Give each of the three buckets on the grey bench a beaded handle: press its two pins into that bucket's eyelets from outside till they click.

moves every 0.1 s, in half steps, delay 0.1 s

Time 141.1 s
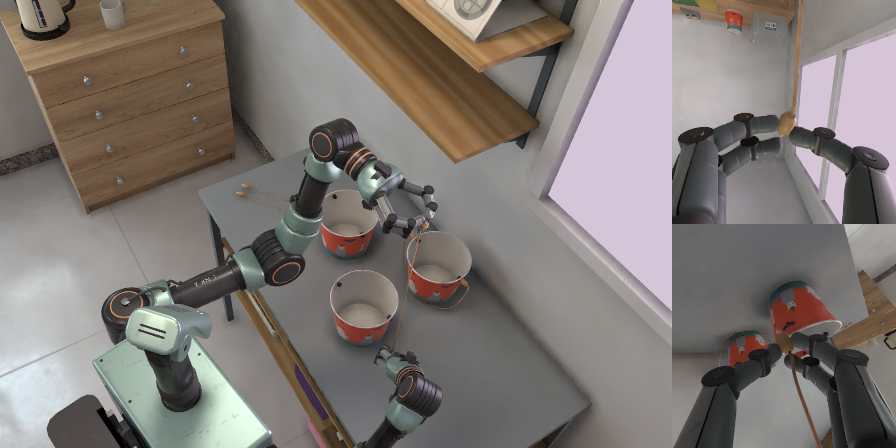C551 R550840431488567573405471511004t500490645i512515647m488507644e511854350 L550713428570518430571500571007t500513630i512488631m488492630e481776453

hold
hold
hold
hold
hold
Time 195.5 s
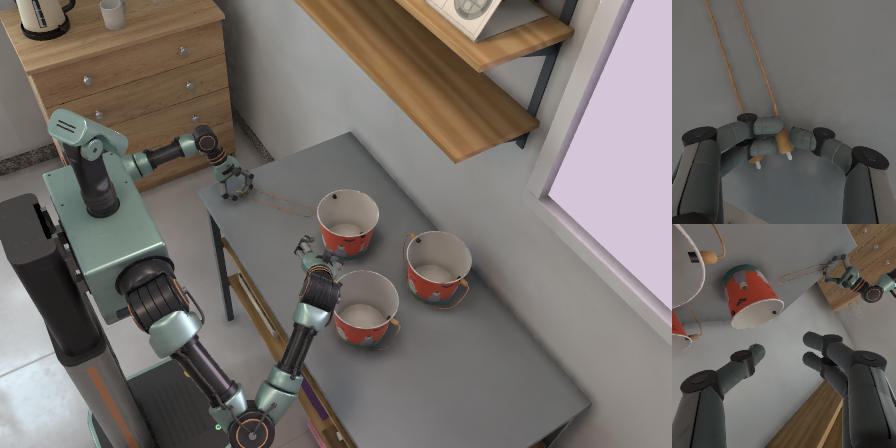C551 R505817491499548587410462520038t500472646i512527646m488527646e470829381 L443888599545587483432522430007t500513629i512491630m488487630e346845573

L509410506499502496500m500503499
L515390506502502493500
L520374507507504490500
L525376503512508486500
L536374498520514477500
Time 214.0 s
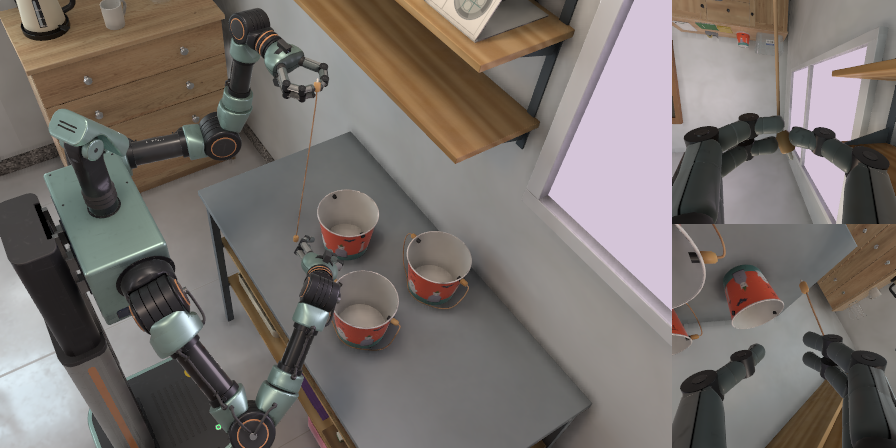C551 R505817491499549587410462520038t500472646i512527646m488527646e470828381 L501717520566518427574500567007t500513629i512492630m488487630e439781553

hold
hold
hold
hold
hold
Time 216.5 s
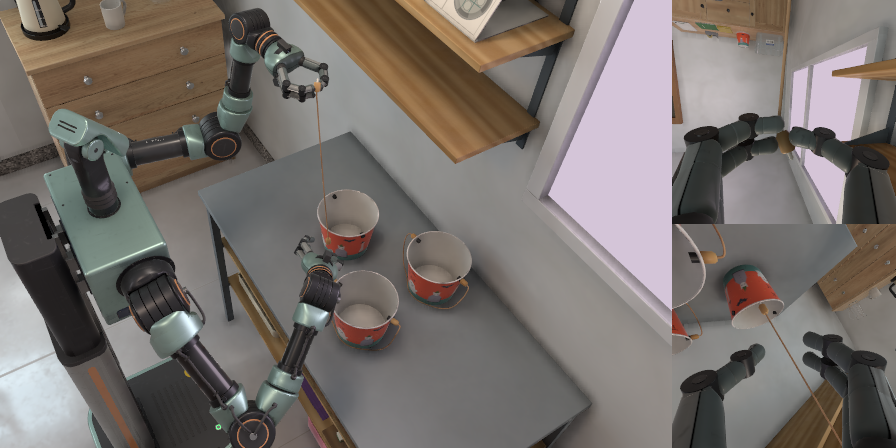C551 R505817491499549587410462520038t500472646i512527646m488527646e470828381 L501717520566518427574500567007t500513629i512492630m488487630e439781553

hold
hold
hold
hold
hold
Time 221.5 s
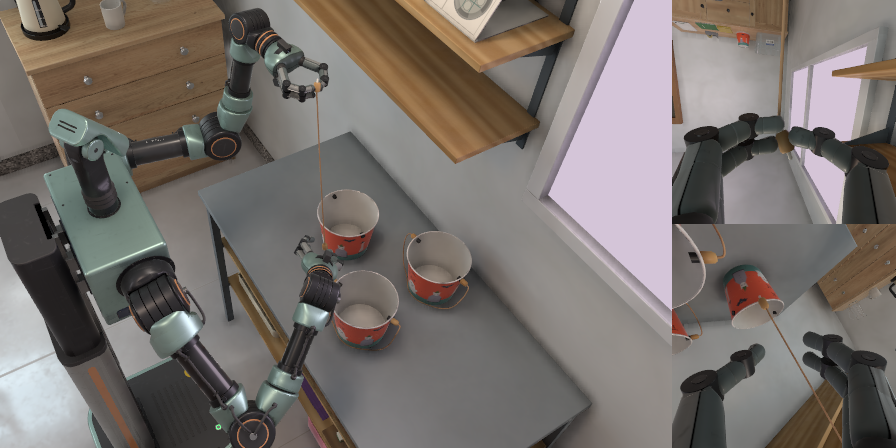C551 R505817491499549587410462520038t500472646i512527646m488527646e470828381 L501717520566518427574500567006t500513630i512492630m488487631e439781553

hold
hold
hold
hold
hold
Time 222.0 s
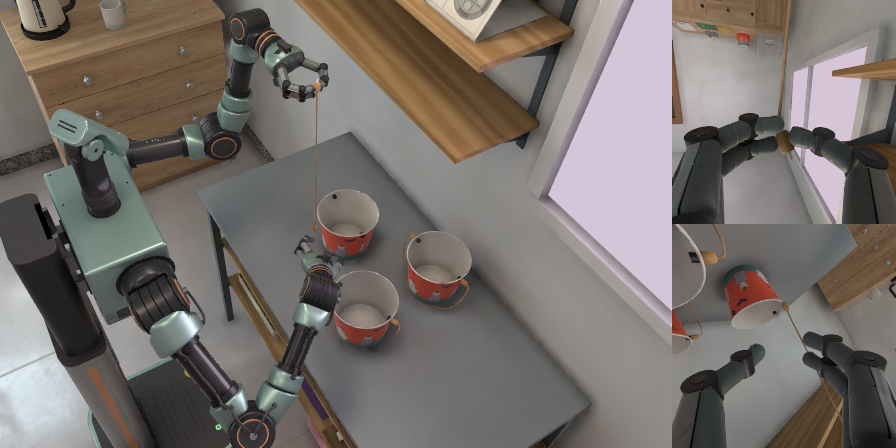C551 R505817491499549587410462520038t500472646i512527646m488527646e470828381 L501717520566518427574500567006t500513630i512492630m488487631e439781553

hold
hold
hold
hold
hold
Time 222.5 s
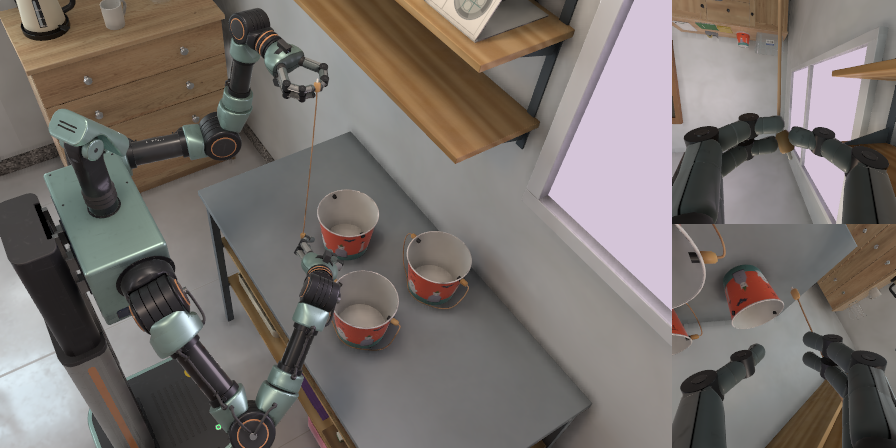C551 R505817491499549587410462520038t500472646i512527646m488527646e470828381 L501717520566518427574500567006t500513630i512492630m488487631e439781553

hold
hold
hold
hold
hold
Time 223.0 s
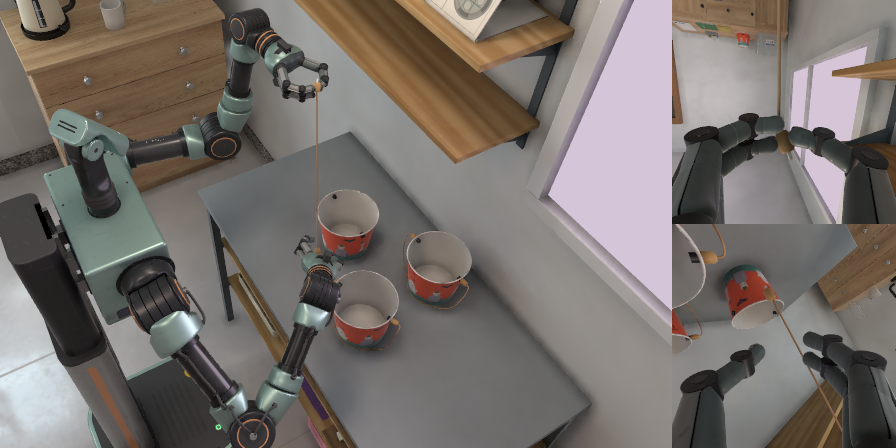C551 R505817491499549587410462520038t500472646i512527646m488527646e470828381 L501717520566518427574500567006t500513630i512492630m488487631e439781553

hold
hold
hold
hold
hold
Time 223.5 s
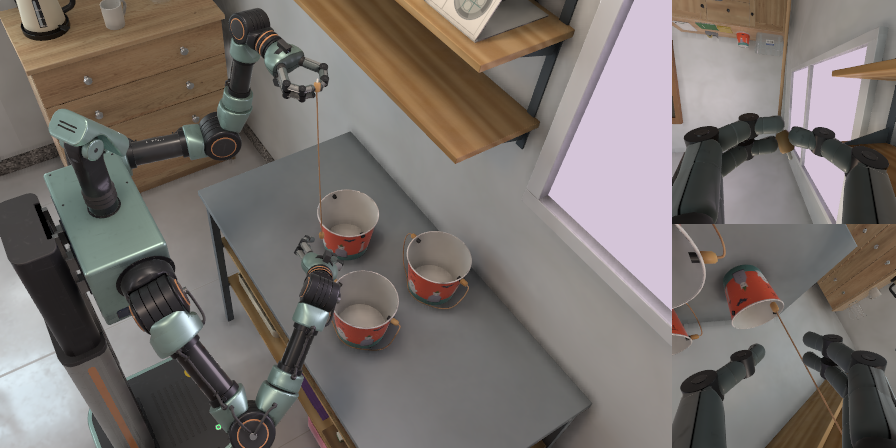C551 R505817491499549587410462520038t500472646i512527646m488527646e470828381 L501717520566518427574500567006t500513630i512492630m488487631e439781553

hold
hold
hold
hold
hold
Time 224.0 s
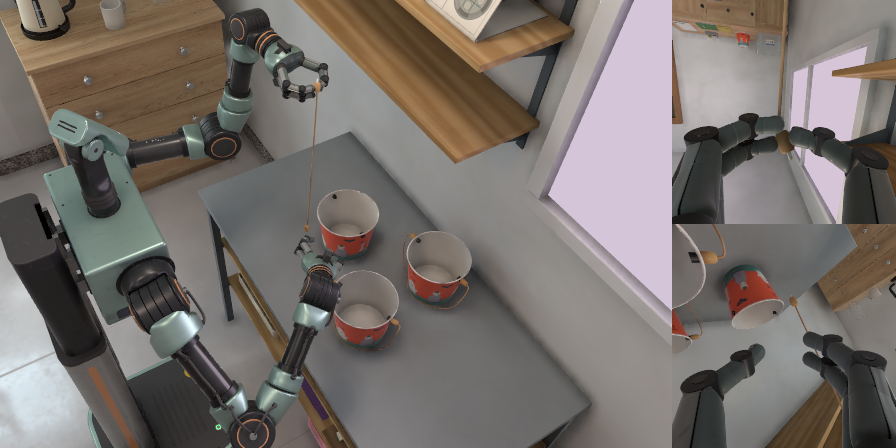C551 R505817491499549587410462520038t500472646i512527646m488527646e470828381 L501717520566518427574500567006t500513630i512492630m488487631e439781553

hold
hold
hold
hold
hold
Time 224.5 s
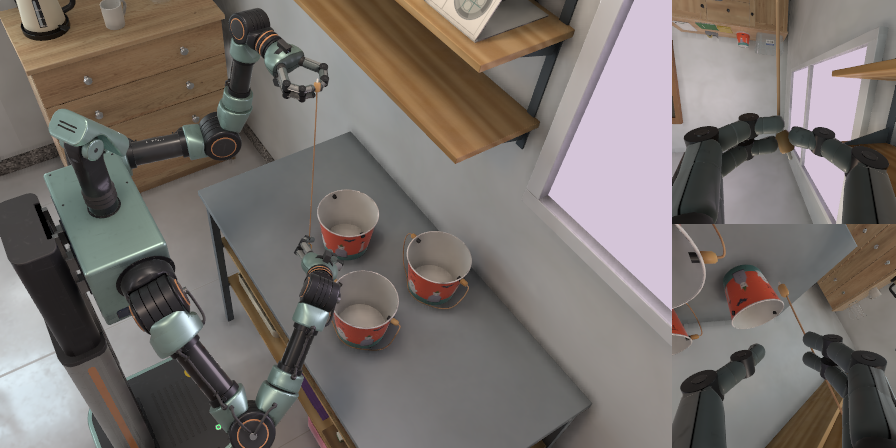C551 R505817491499549587410462520038t500472646i512527646m488527646e470828381 L501717520566518427574500567006t500513630i512492630m488487631e439781553

hold
hold
hold
hold
hold
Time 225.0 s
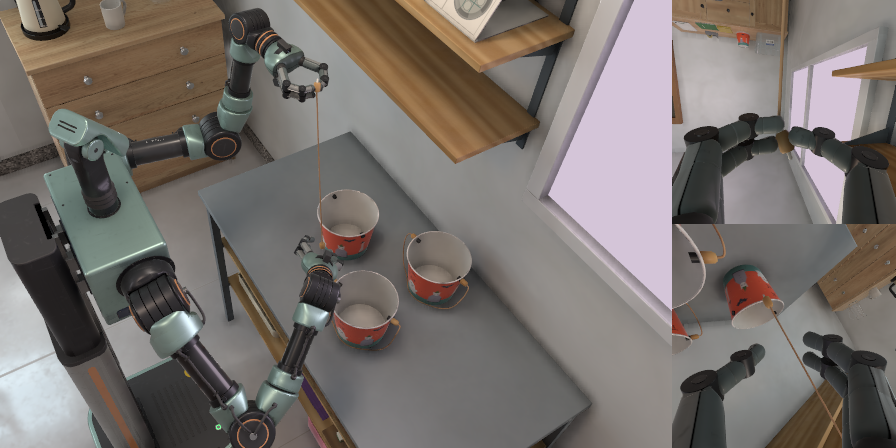C551 R505817491499549587410462520038t500472646i512527646m488527646e470828381 L501717520566518427574500567006t500513630i512492630m488487631e439781553

hold
hold
hold
hold
hold
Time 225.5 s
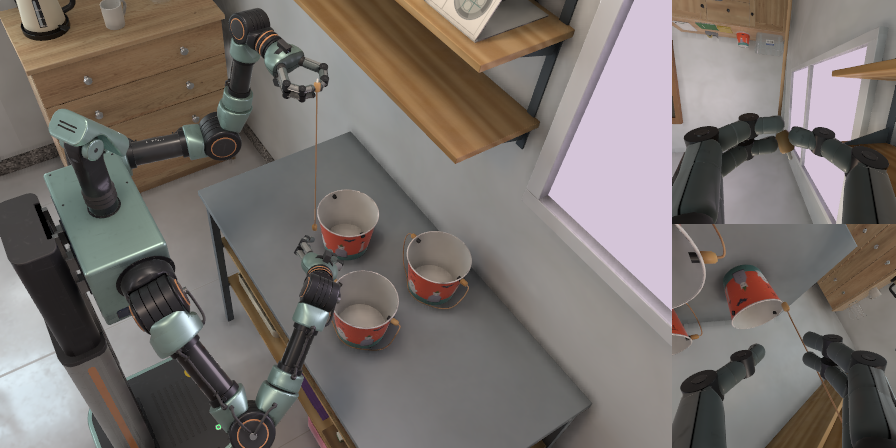C551 R505817491499549587410462520038t500472646i512527646m488527646e470828381 L501717520566518427574500567006t500513630i512492630m488487631e439781553

hold
hold
hold
hold
hold
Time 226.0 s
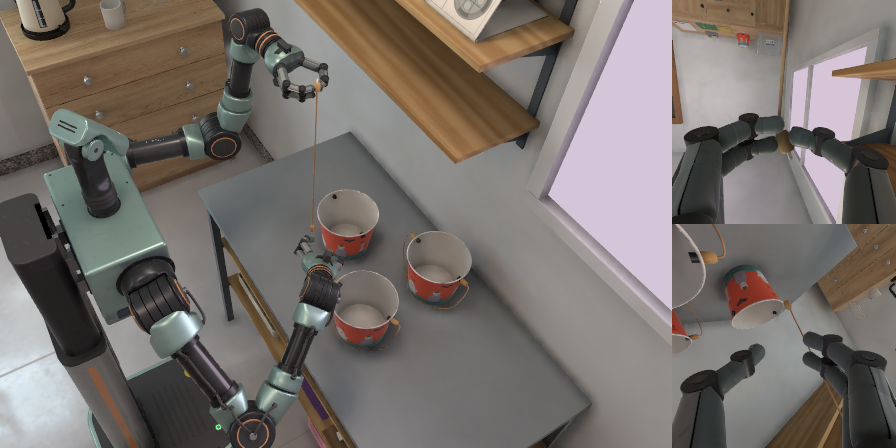C551 R505817491499549587410462520038t500472646i512527646m488527646e470828381 L501717520566518427574500567006t500513630i512492630m488487631e439781553

hold
hold
hold
hold
hold
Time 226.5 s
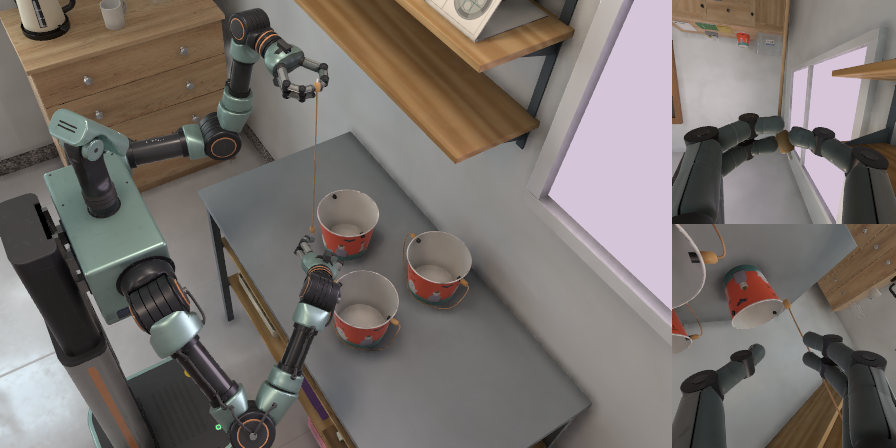C551 R505817491499549587410462520038t500472646i512527646m488527646e470828381 L501717520566518427574500567006t500513630i512492630m488487631e439781553

hold
hold
hold
hold
hold
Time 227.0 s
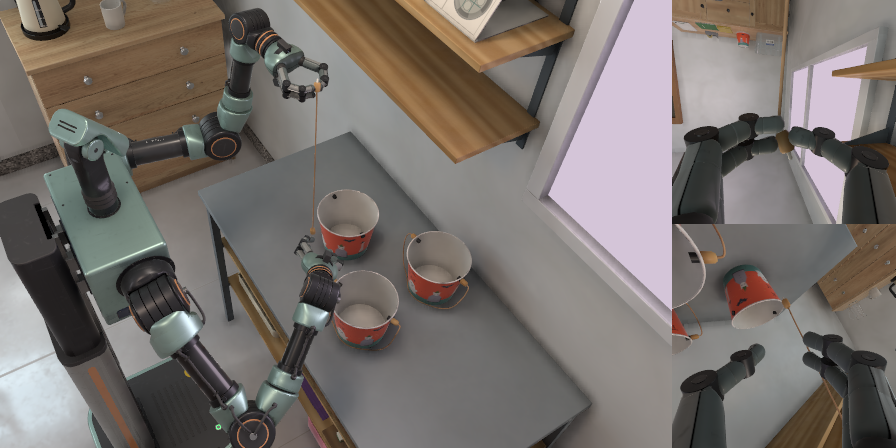C551 R505817491499549587410462520038t500472646i512527646m488527646e470828381 L501717520566518427574500567006t500513630i512492630m488487631e439781553

hold
hold
hold
hold
hold
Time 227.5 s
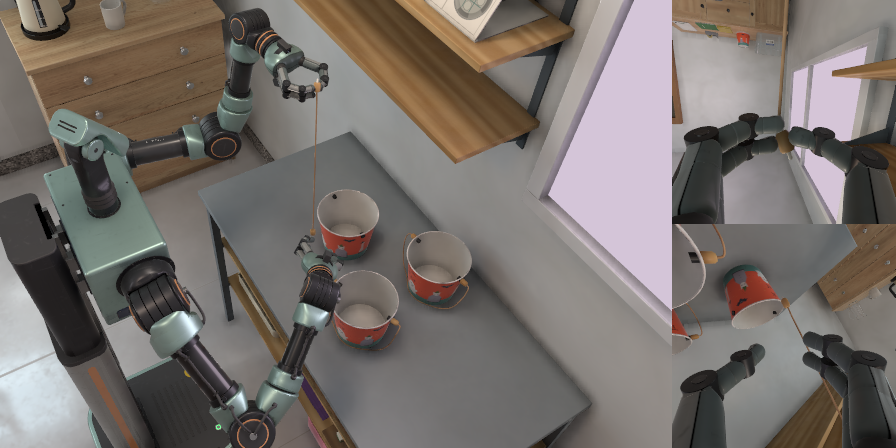C551 R505817491499549587410462520038t500472646i512527646m488527646e470828381 L501717520566518427574500567006t500513630i512492630m488487631e439781553

hold
hold
hold
hold
hold
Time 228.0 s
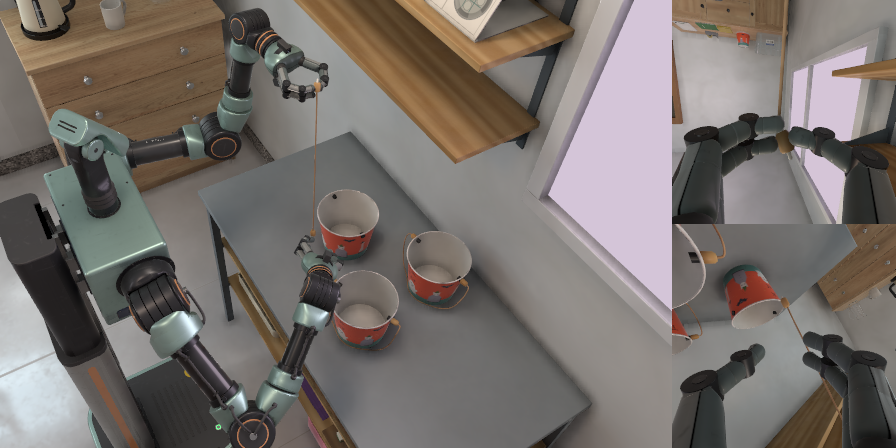C551 R505817491499549587410462520038t500472646i512527646m488527646e470828381 L501717520566518427574500567006t500513630i512492630m488487631e439781553

hold
hold
hold
hold
hold
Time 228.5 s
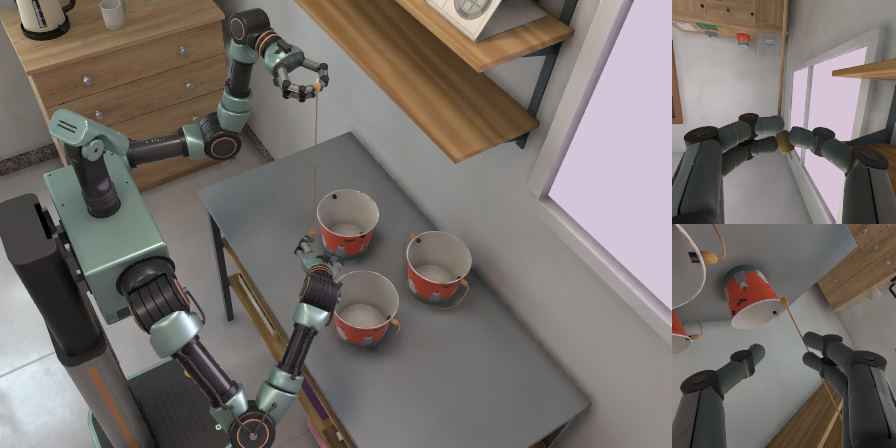C551 R505817491499549587410462520038t500472646i512527646m488527646e470828381 L501717520566518427574500567006t500513630i512492630m488487631e439781553

hold
hold
hold
hold
hold
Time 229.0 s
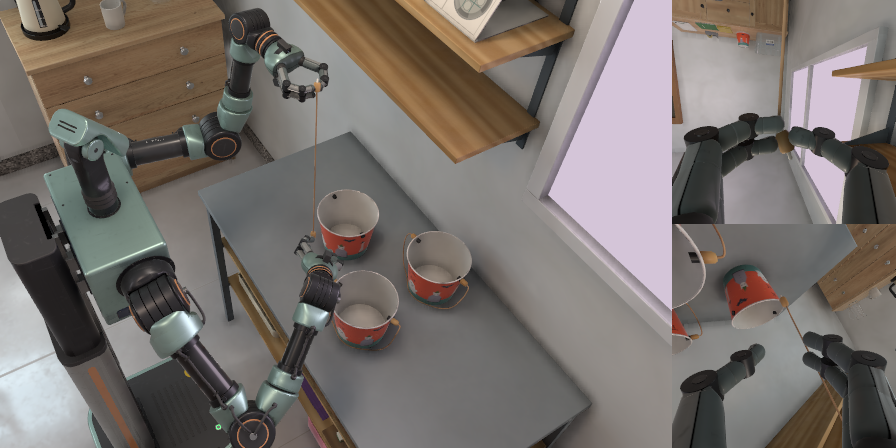C551 R505817491499549587410462520038t500472646i512527646m488527646e470828381 L501717520566518427574500567006t500513630i512492630m488487631e439781553

hold
hold
hold
hold
hold
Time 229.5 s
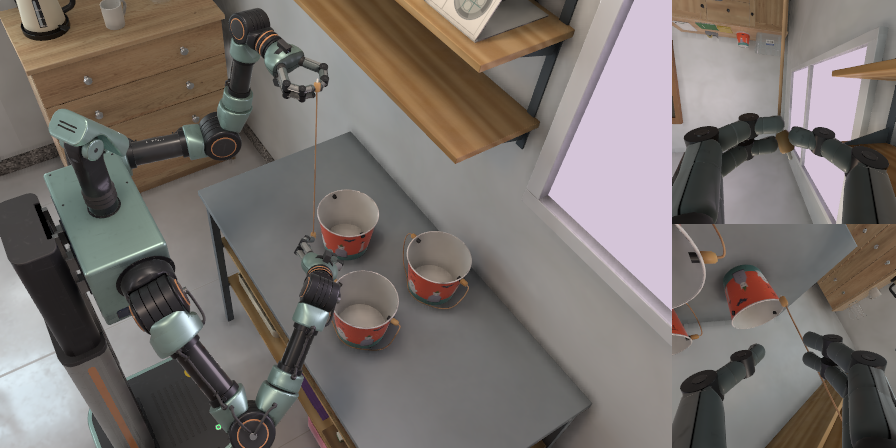C551 R505817491499549587410462520038t500472646i512527646m488527646e470828381 L501717520566518427574500567006t500513630i512492630m488487631e439781553

hold
R498500501
R500514510496500495500
R503530523491500492500
R503544538488502491500
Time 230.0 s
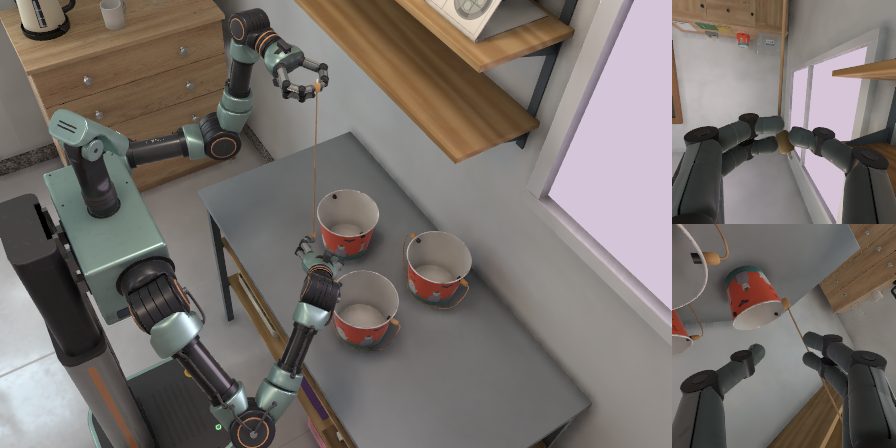C551 R505819492500550587409464521038t500472646i512527646m488527646e470831384 L501717520566518427574500567006t500513630i512492630m488487631e439781553

R502550549486502491500
R495548556482502493500
R486544561483502498500
R480538563484502502500
R477528555487502502500
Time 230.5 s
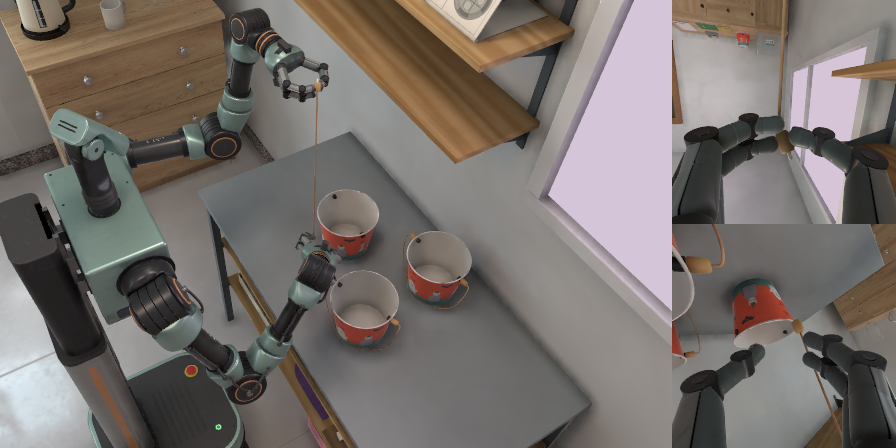C551 R505833507504561579408471526038t500472646i512527646m488527646e460852420 L501717520566518427574500567006t500513630i512492630m488487631e439781553

R478518547490500503500
R484510532
R492504519497500502500
R496502508498500501500
hold
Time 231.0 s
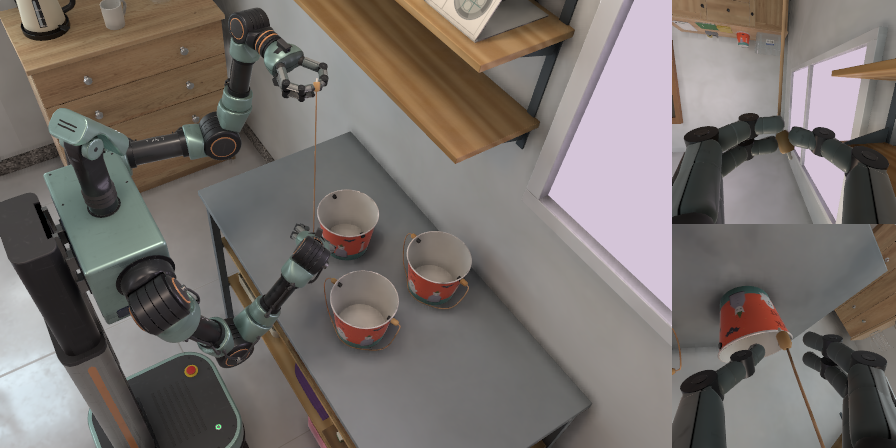C551 R501837516502566575409471528038t500472646i512527646m488527646e450854444 L501717520566518427574500567006t500513630i512492630m488487631e439781553

hold
hold
R498498501
R499500506
R500502510
R498504511
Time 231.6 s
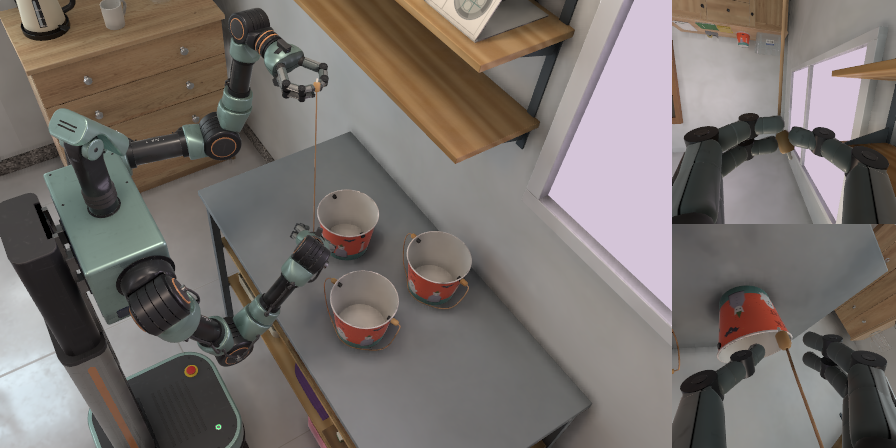C551 R501837517502566575409471528038t500472646i512527646m488527646e450853446 L501717520566518427574500567006t500513630i512492630m488487631e439781553

R500504510498500501500
R500502507
hold
R497500500
hold
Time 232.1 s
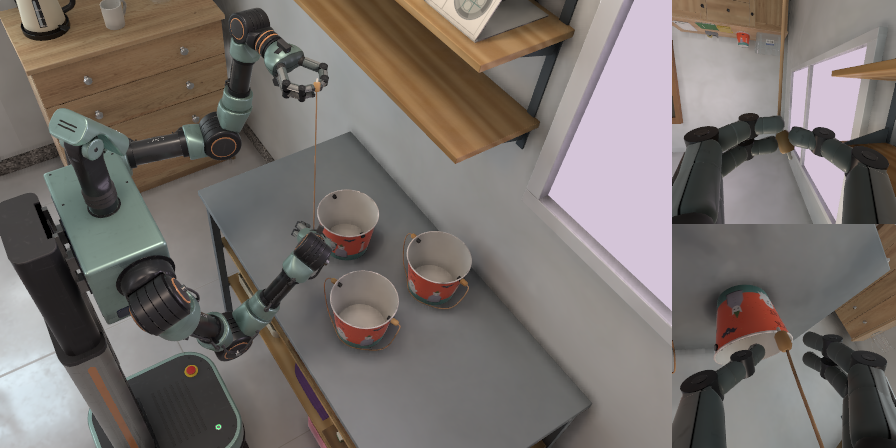C551 R502839519501567574409471528038t500472646i512527646m488527646e449853448 L501717520566518427574500567006t500513630i512492630m488487631e439781553

hold
hold
hold
hold
R498498501
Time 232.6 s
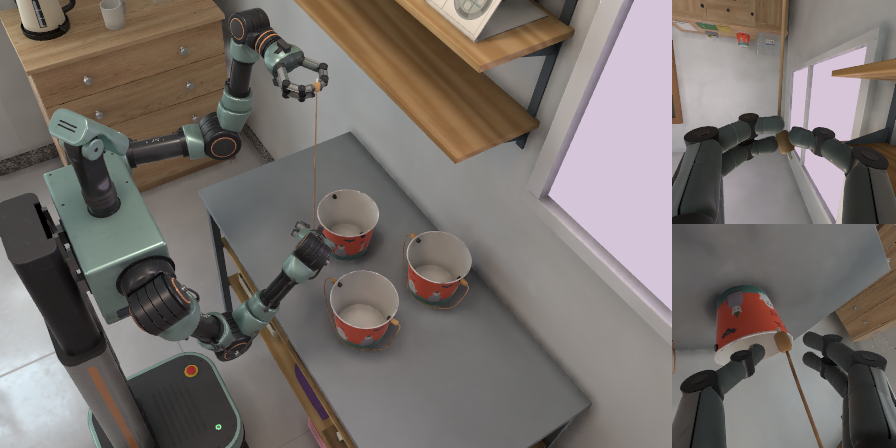C551 R502839519501567574409471528038t500472646i512527646m488527646e449853448 L501717520566518427574500567006t500513630i512492630m488487631e439781553

hold
hold
R497498500
hold
R496498498
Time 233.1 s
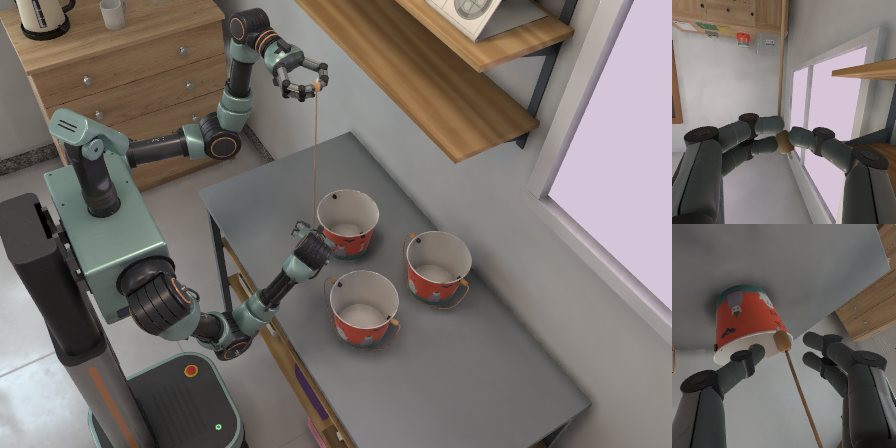C551 R502839520501567574409471528038t500472646i512527646m488527646e448853449 L501717520566518427574500567006t500513630i512492630m488487631e439781553

R496498495
R498498494
hold
hold
hold
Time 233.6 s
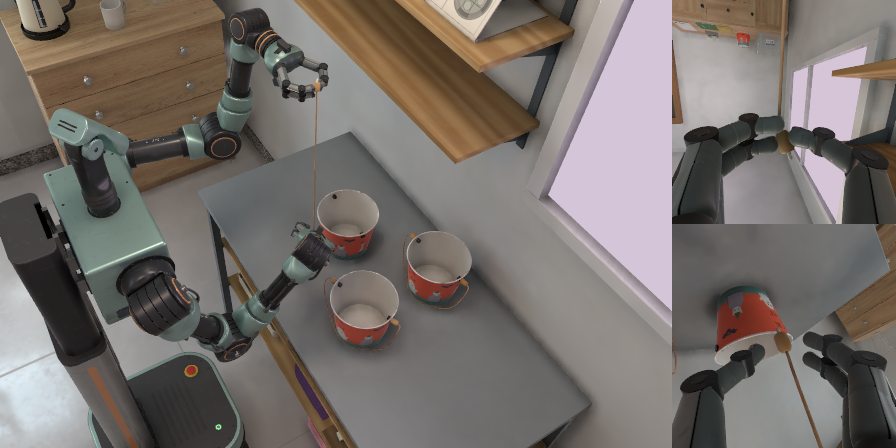C551 R501839519501567574409471528038t500472646i512527646m488527646e449853448 L501717520566518427574500567006t500513630i512492630m488487631e439781553

Rt500505500i500495500m500495500
hold
Rt500505500
Rt500505500i500495500m500495500
Rt500505500i500495500m500495500
Rt500505500i500495500m500495500
Rt500505500i500495500m500495500
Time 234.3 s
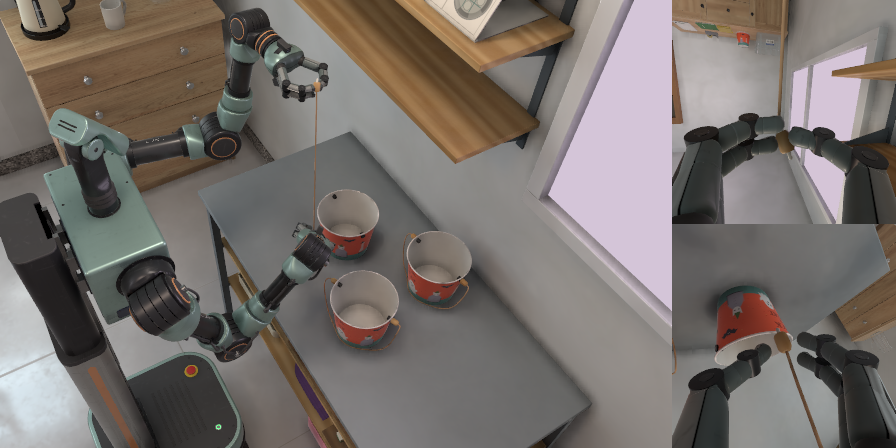C551 R501839519501567574409471528024t500479646i512520646m488520646e449853448 L501717520566518427574500567006t500513630i512492630m488487631e439781553

R497498500t500505500i500495500m500495500
Rt500505500i500495500m500495500
Rt500505500i500495500m500495500
Rt500502500i500498500m500498500
Rt500503498i500498499m500498499
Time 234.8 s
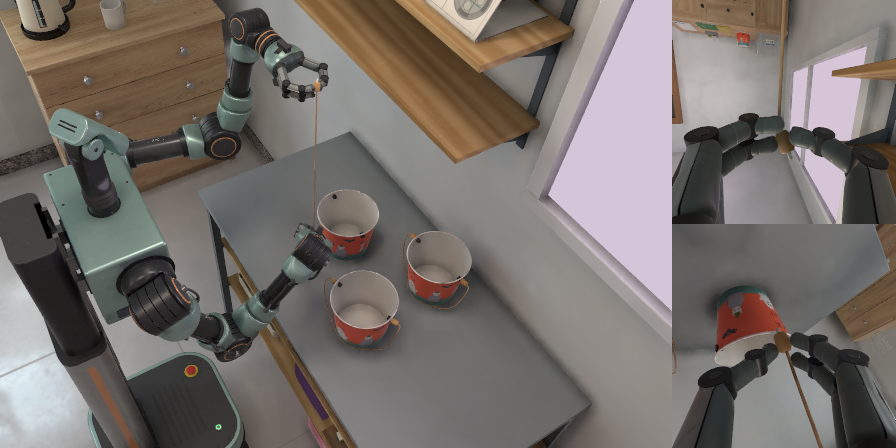C551 R501839519501567574409471528010t500486646i512514647m488513647e449853448 L501717520566518427574500567006t500513630i512492630m488487631e439781553

Rt500506497i500495498m500497498
Rt500508496i500493497m500495498
Rt500507497
Rt500506498i500492497
hold
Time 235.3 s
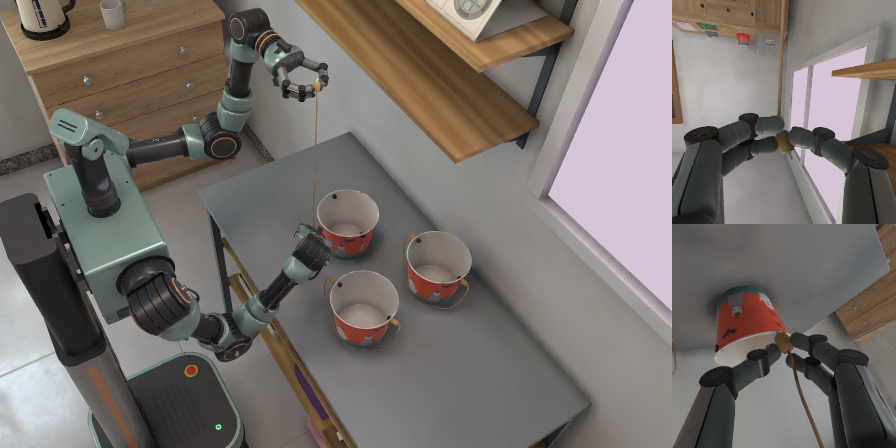C551 R501839519501567574409471528005t500489644i512514647m488508645e449853448 L501717520566518427574500567006t500513630i512492630m488487631e439781553

hold
Ri500491497m500499500
Rt500507498i500492498
hold
hold
